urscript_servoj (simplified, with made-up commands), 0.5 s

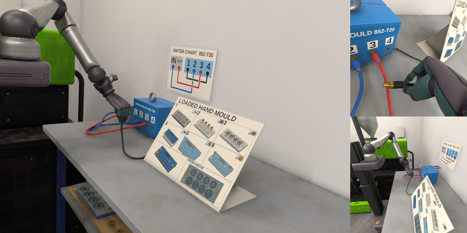R joints -54 73 -42 116 164 10 -59, 496 28 103, 19 14 -97, 52 -86 -2, 0, tips 13 36 124, 16 54 126, 6 45 63, -10 43 56, -22 42 51. Torso joints 903. Base. Camera -128 -1103 464, 62 74 -24, 78 -62 11
servoj([-0.9484, 1.2721, -0.7395, 2.0182, 2.8575, 0.1667, -1.0225])
rq_move(255)
set_thumb([0.013, 0.036, 0.124])
set_index([0.016, 0.054, 0.126])
set_middle([0.006, 0.045, 0.063])
set_ring([-0.010, 0.043, 0.056])
set_little([-0.022, 0.042, 0.051])
set_torso([0.903])
set_base([0.000, 0.000, 0.0000])

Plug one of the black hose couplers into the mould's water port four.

servoj([-0.7853, 1.2515, -0.6061, 1.8223, 2.8243, -0.1983, -0.7490])
set_thumb([0.019, 0.065, 0.111])
set_index([0.022, 0.026, 0.111])
set_ring([-0.011, 0.042, 0.056])
set_little([-0.021, 0.041, 0.052])
